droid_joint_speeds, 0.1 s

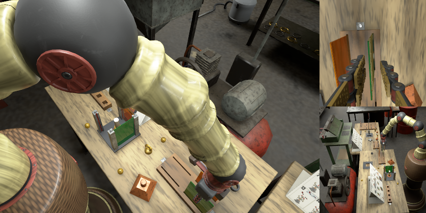R joints 52 28 38 82 1 33 48, 391 -463 140, 0 1 -100, -98 19 0, 28. Torso joints 363. Camera 139 -424 863, 51 34 -79, 61 -79 6

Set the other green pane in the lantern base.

[0.00, 0.00, 0.00, 0.00, 0.00, 0.00, 0.00, 1.00, 0.000]
